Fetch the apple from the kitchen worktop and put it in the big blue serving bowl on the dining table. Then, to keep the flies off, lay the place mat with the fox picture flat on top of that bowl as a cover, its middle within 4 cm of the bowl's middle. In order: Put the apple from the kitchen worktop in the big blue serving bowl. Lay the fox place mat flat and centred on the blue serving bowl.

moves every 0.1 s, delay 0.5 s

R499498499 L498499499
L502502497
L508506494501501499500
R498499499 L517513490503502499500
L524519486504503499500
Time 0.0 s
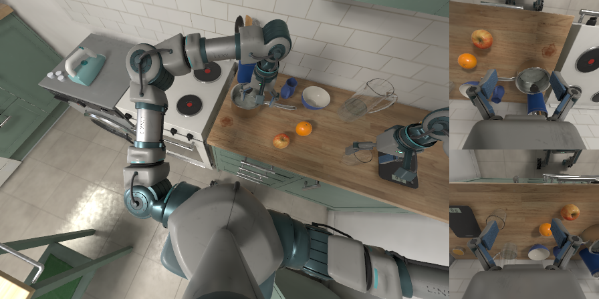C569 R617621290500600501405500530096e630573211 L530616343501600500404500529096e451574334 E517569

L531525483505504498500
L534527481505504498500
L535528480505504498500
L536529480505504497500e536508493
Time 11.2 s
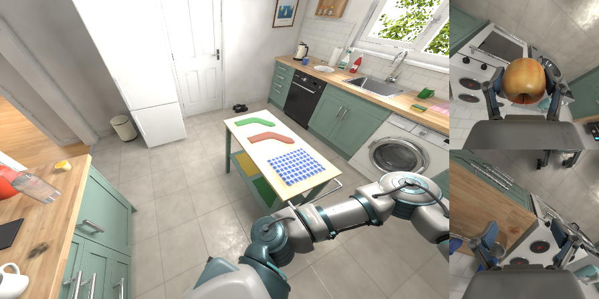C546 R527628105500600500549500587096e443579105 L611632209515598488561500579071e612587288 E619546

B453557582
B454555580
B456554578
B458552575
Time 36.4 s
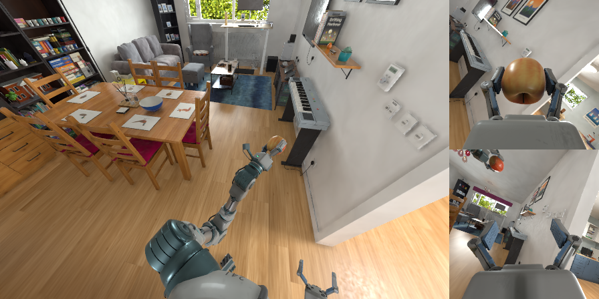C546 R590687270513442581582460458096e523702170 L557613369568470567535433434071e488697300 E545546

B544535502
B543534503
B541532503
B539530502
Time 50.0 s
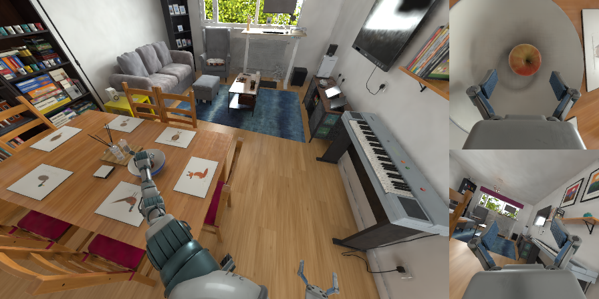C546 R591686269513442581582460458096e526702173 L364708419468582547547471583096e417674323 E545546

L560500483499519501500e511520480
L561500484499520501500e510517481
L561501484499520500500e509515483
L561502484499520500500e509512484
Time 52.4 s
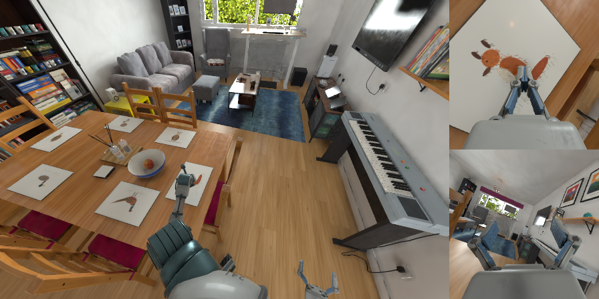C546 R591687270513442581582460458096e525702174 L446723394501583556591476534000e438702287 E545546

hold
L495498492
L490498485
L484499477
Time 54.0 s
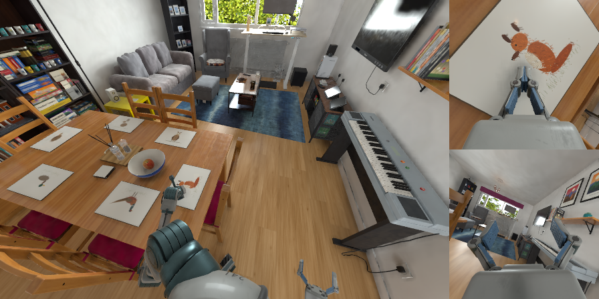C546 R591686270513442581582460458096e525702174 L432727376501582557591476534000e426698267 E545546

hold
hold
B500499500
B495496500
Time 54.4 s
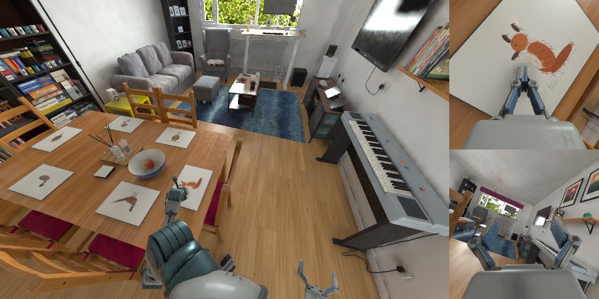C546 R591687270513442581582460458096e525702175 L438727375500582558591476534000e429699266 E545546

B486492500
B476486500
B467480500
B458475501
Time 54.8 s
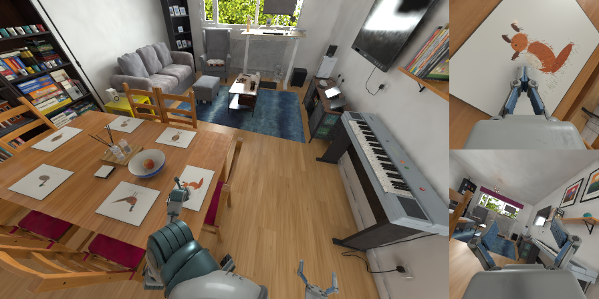C546 R591687270513442581582460458096e525702175 L440727375499582558591477534000e431700266 E545546

B452472501
B447470500
B443468500
B441467501
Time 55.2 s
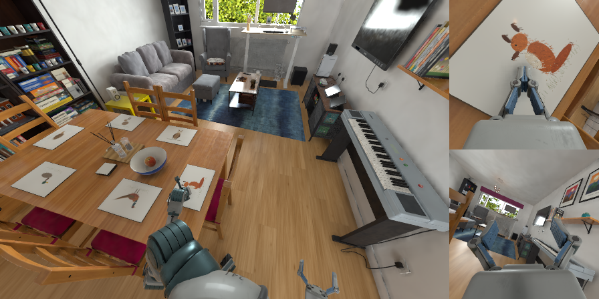C546 R591687269513442581582460458096e526702175 L441727374501581558591476533000e432700266 E545546

B443467501
B446469500
B450472500
B456475500
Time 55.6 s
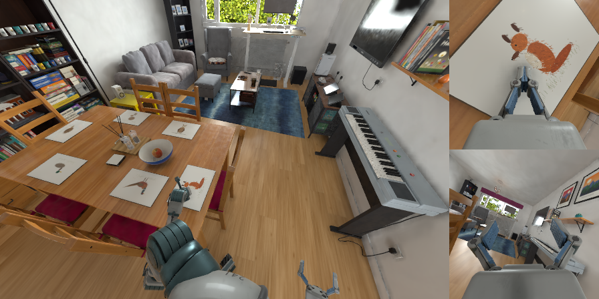C546 R591687270513442581582460458096e526702177 L441727374501581558591475533000e432700268 E545546

B464479501
L499508499 B472484501
B482490500
B492495500
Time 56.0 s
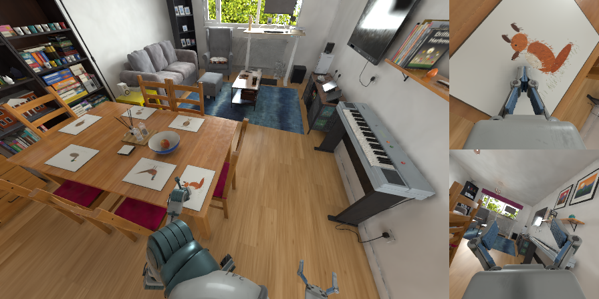C546 R591687271513442581582460458096e525702178 L440727375501581558591475533000e432700269 E545546

hold
hold
hold
hold
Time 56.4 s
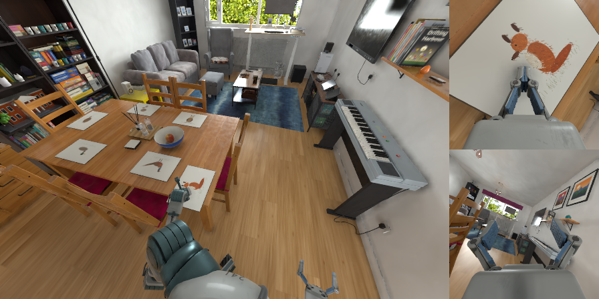C546 R590687271513442580582460458096e524702177 L440727376501581558591475533000e431700268 E545546

hold
hold
hold
hold
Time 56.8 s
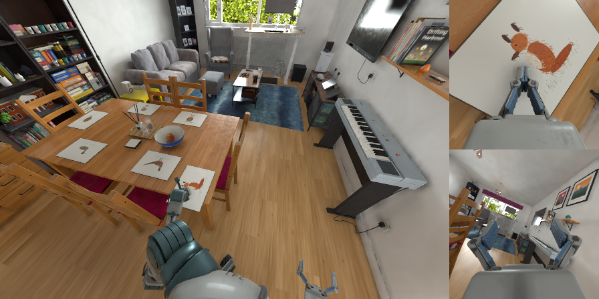C546 R590687271513442581582460458096e524702175 L440727375501582557591476533000e430700266 E545546

L499492498501499499500
L499484494504497497540
L500481488508494493540
L501485481510492489540e518499465
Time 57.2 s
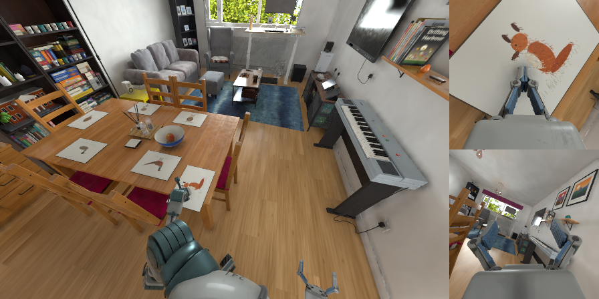C546 R590687270513442581582460458096e524702175 L440727374501582557591476533000e431700266 E545546

L501489476513491487540e524497455
L502494474514491486531e518489450
L502497473514491485500e506481448
L501498473514491484500e499475450
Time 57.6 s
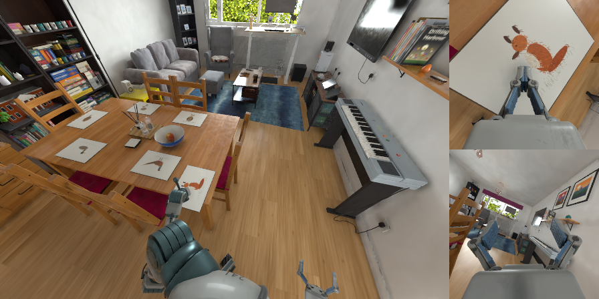C546 R591686270513442581582460458096e525702174 L440723372502580561589471535002e431700263 E545546

L501498473514490484500e497472453
L501497473514490485500e496470458
L501498474515491485500e497471463
L501500475515491485500e497473470
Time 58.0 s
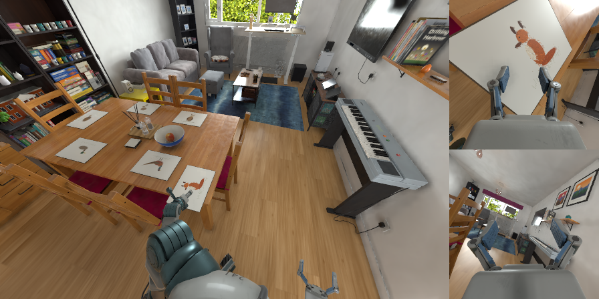C546 R591686270513442581582460458096e525702174 L441720362507567574576448539058e438698245 E545546

L501503478514492484500
L501505481514493484500
L500509486514494483500
L500514490514497483500
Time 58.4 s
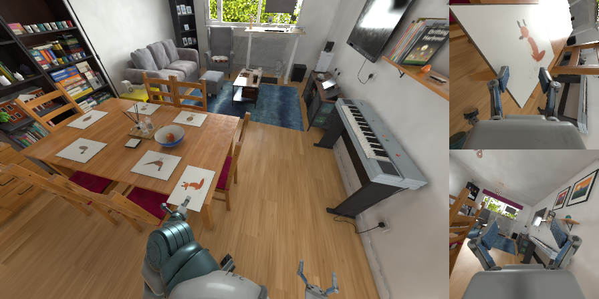C546 R591687270513442581582460458096e525702174 L441719351509548587556425536058e438686226 E545546

L500518493514499483500
L499520496513499483500
L500516498511499485500
L500512499508499489500
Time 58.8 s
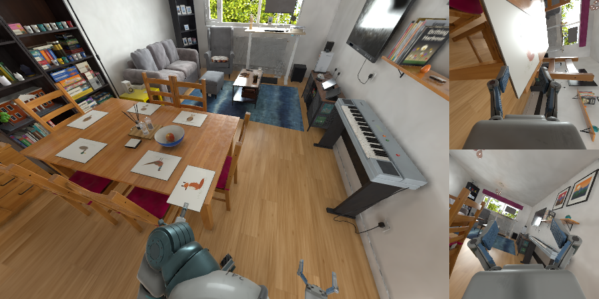C546 R591687270513442581582460458096e525702175 L442721342506527596532408524058e436677216 E545546

hold
L501501500501500499500
hold
L500499500500500500500
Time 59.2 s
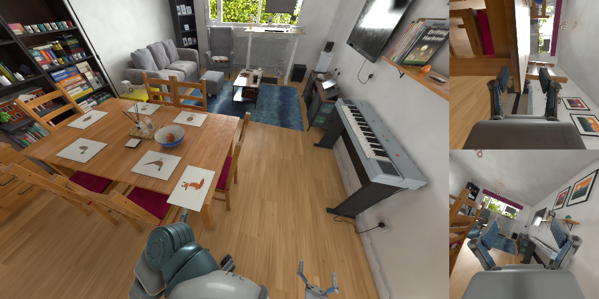C546 R591687270513442581582460458096e525702175 L441729339508506600507400505058e424676222 E545546

L500498502
L500498507
L501499514
L502499520
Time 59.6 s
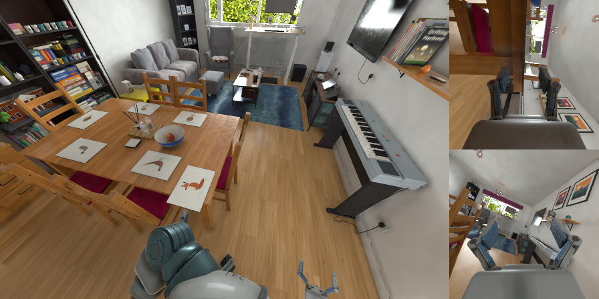C546 R591687270513442581582460458096e525702175 L442732339508500600500400500058e423679226 E545546

L502499522
L502499520
L501499516
L501499509
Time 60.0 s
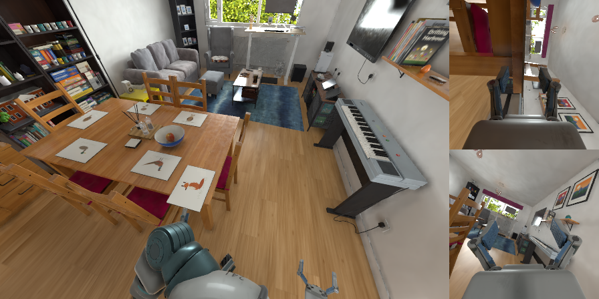C546 R591687270513442581582460458096e525702175 L441732341507500600500400500058e423679227 E545546

hold
hold
L500498500500500500460
L500499500500500500460
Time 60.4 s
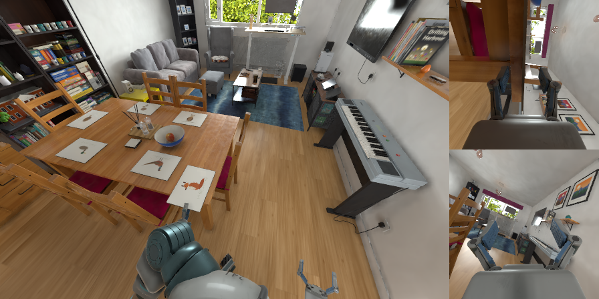C546 R591687270513442581582460458096e525702174 L442732350508500600500400500058e424684232 E545546

L500499500500500500460
L501499499500500500460
L501498499500500500477
hold
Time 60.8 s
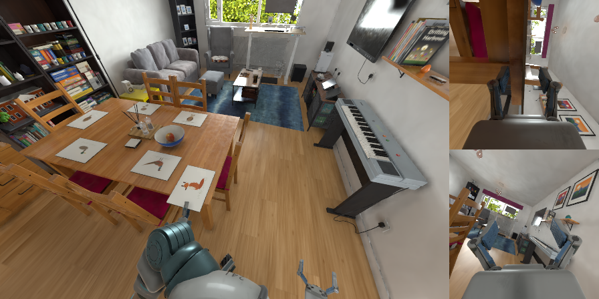C546 R591687270513442581582460458096e525702175 L442732352508500600500400500058e424685234 E545546

L500497500
L500489500
L500478500e497494492
L500466501e499491488
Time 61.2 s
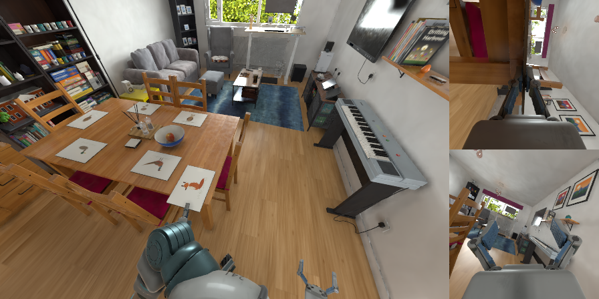C546 R591687270513442581582460458096e525702174 L442732352507500600500400500004e424685234 E545546

L500457505e503492487
L500454515503499500500e510501494
L501457525503498500500e517513504
L502460535503498500500
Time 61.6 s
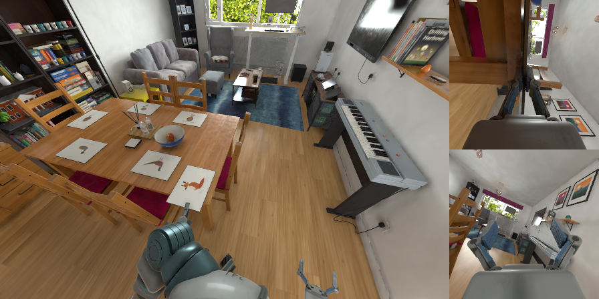C546 R591687270513442581582460458096e525702174 L442729352508501600500400501004e424685233 E545546

L501463541503498500500
L501465543504497500500
L501468541
L501475532503497499500
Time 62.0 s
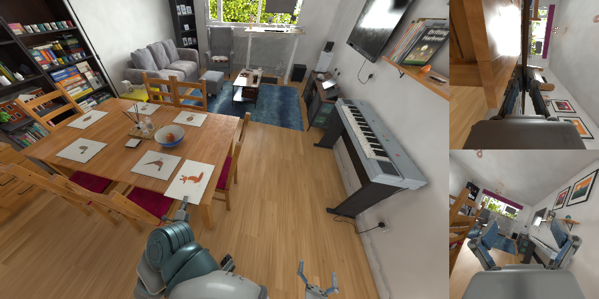C546 R591687270513442581582460458096e525702175 L442712356507502600500400502004e426682228 E545546

L501481522
L501489511
hold
hold
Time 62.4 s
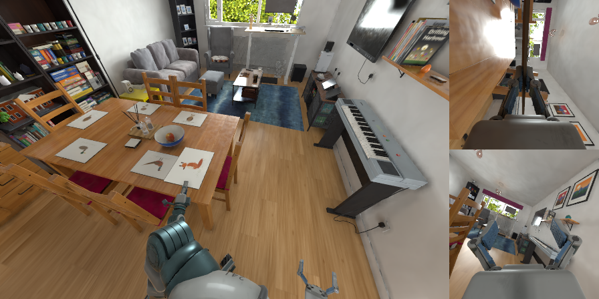C546 R591686270513442581582460458096e525702174 L442698373504500600500400500004e440694237 E545546

hold
B503502500
L500498499502500500500 B513507500
B526515500
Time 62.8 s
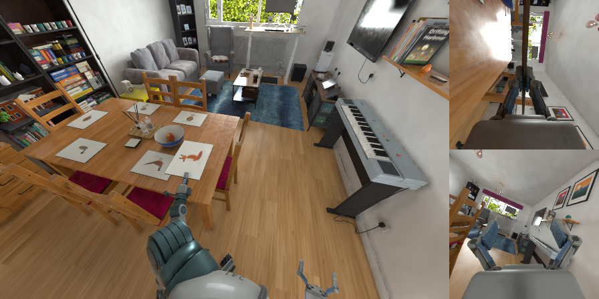C546 R591686270513442581582460458096e525702174 L442692381502499600500400499004e450701248 E545546

B538522500
B546527500
B549529501
B547528501
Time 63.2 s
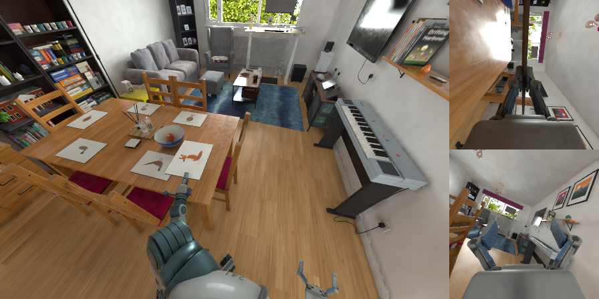C546 R591686270513442581582460458096e525702175 L443691382502499600500400499004e450701248 E545546

B542524500
B532517500
B519509500
hold
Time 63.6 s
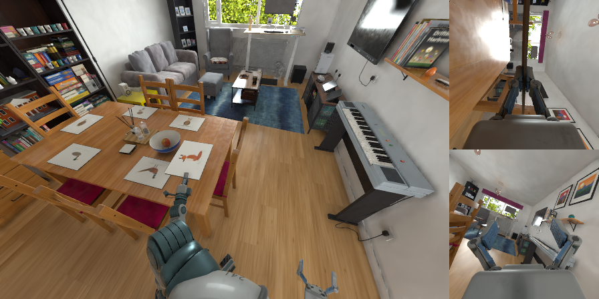C546 R590687271513442581582460458096e522702172 L441692382502498600500400498004e447701246 E545546

hold
hold
hold
hold
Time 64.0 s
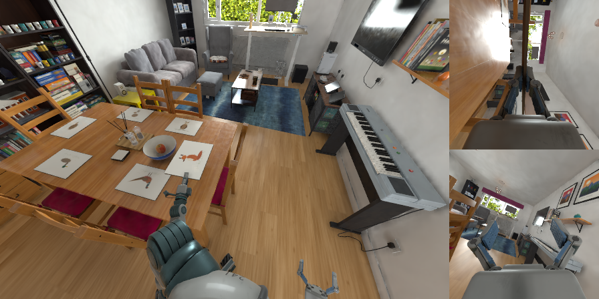C547 R591686268513443581582460459096e525702170 L443693380502499600499400499004e450701243 E545546

hold
hold
hold
hold
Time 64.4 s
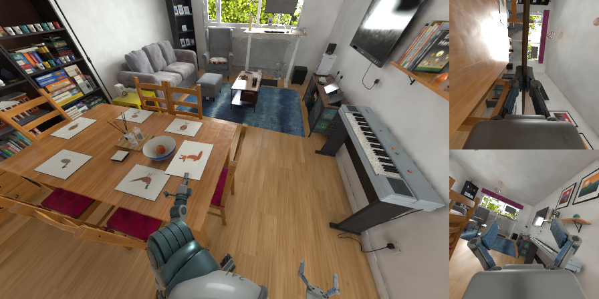C546 R591687269513442581582460458096e525702174 L443691381502498600500400498004e450701247 E545546

hold
L494498504501498500500
L485498510501497500500
L475498518502494500500
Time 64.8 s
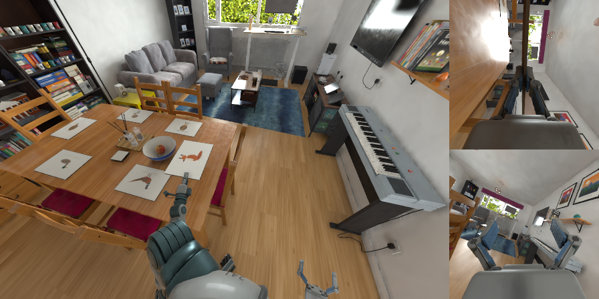C546 R591686270513442581582460458096e525702174 L442692381502498600500400498004e450701248 E545546

L467499524502492500500
L461499529501491500500
L457499531501490501500
L456499532501489501500e508506546
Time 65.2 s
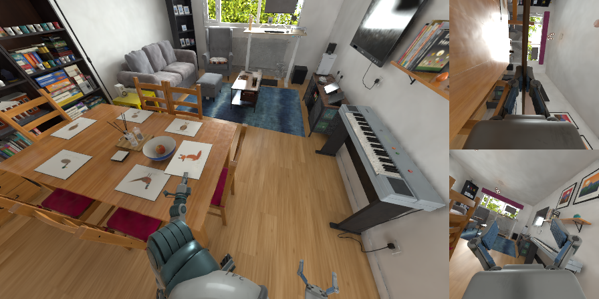C546 R591686270513442581582460458096e525702174 L440692383500499600499400499004e450701249 E545546

L456499532501489500500e508503548
L457499532501489500500e503499547
L457500531501489500500
L459502528501491500500
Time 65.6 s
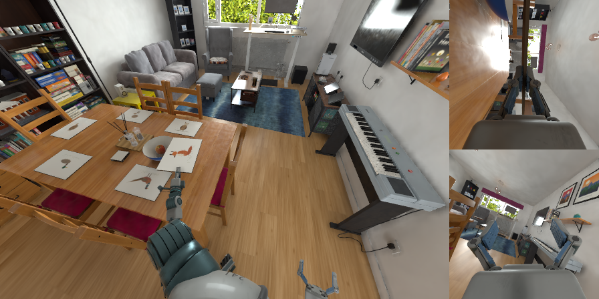C546 R591686270513442581582460458096e525702174 L426693394489498599500400498004e450704261 E545546

L464505525501493500500
L469508522
L474511519
L479511514
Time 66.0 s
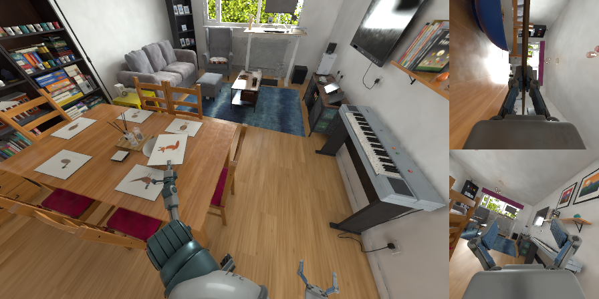C546 R591687270513442581582460458096e525702174 L407694409473498596500400498004e452706280 E545546

L485509509
L492503503
L498499500501499501500
hold
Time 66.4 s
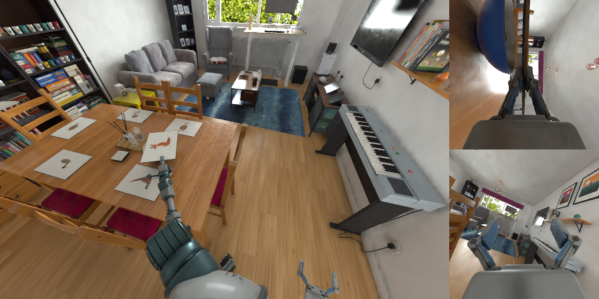C546 R591687270513442581582460458096e525702173 L392698420465498594500400498004e446702295 E545546

L501497498
L500498498
L500502498
L501507499
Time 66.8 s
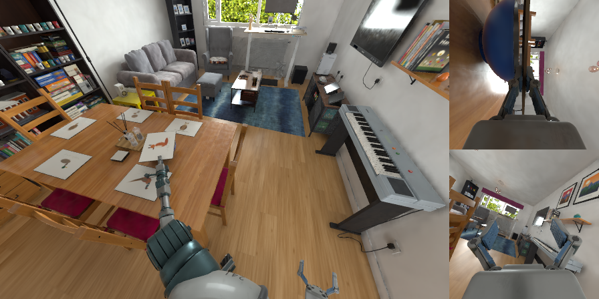C546 R591687269513442581582460458096e526702173 L387702424465498594500400498004e436698298 E545546

L501510499
L500509499500501500537
L500504498
hold
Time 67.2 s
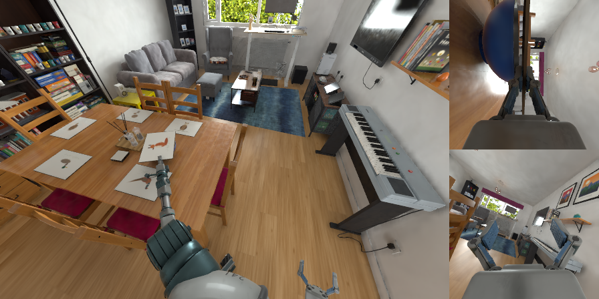C546 R591687269513442581582460458096e525702173 L387702424464498593501400498004e437699298 E545546

hold
hold
hold
hold
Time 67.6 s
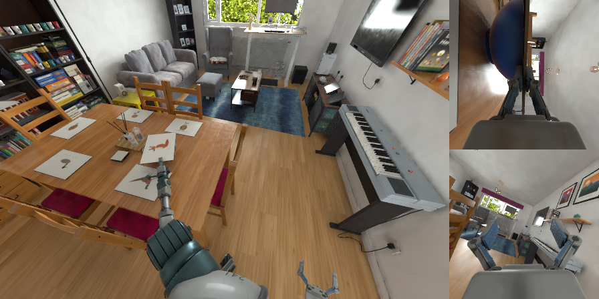C546 R591687269513442581582460458096e525702173 L387707424465498594500400498008e434698298 E545546

hold
L503498491
L506498482
L510497472
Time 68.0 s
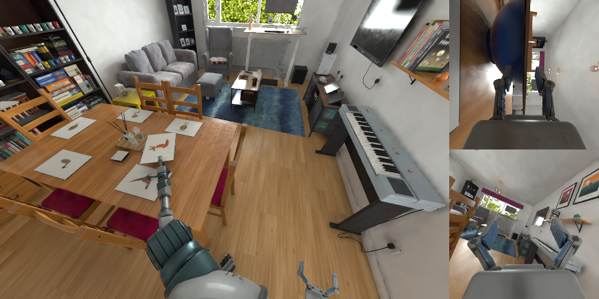C546 R591687269513442581582460458096e525702174 L387707424465498594501400498043e433698298 E545546

L513494465
L515490460
L515485458
L515481459
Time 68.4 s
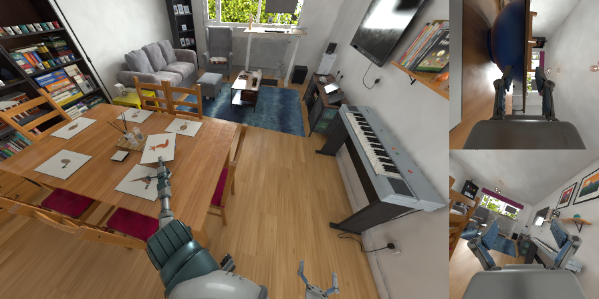C546 R591687269513442581582460458096e525702173 L388707422465498594501400498043e434698297 E545546

L514479463e526506471
L511482471e522504479
L508487480e512501485
L504492490e503499492
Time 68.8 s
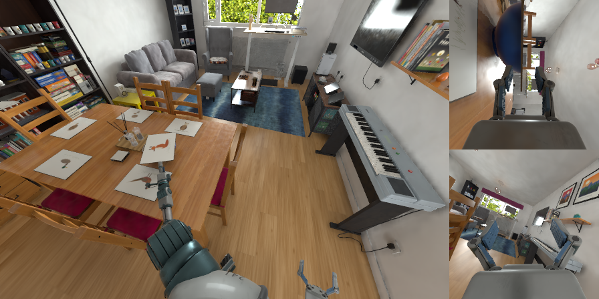C546 R591687270513442581582460458096e525702174 L393705407465498594500400498043e442703284 E545546

Le499500498
L500498500500500500500
hold
L500498499
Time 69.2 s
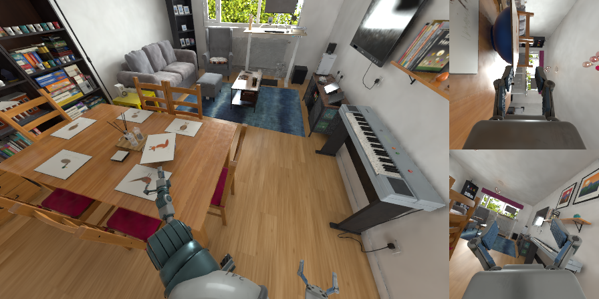C546 R591686270513442581582460458096e525702174 L398698393465498594501400498043e452706271 E545546

hold
hold
hold
hold
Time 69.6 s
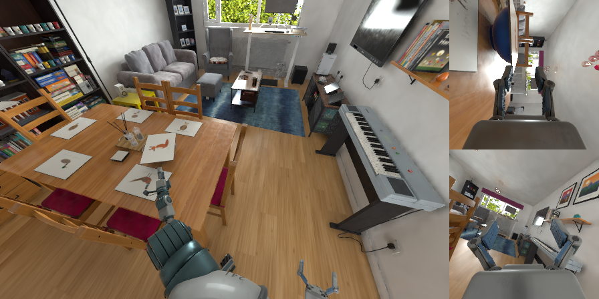C546 R591686270513442581582460458096e525702174 L399697392465498594501400498043e454706269 E545546

hold
hold
hold
hold
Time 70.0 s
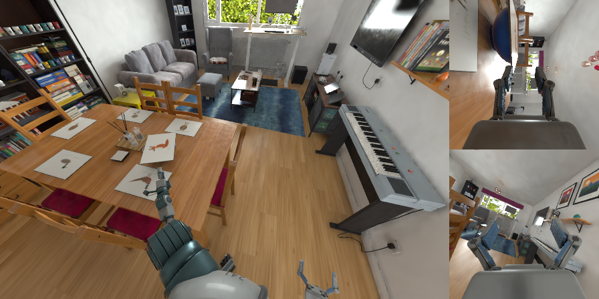C546 R591686270513442581582460458096e525702174 L399697392465498594501400498043e454706269 E545546

hold
hold
hold
hold
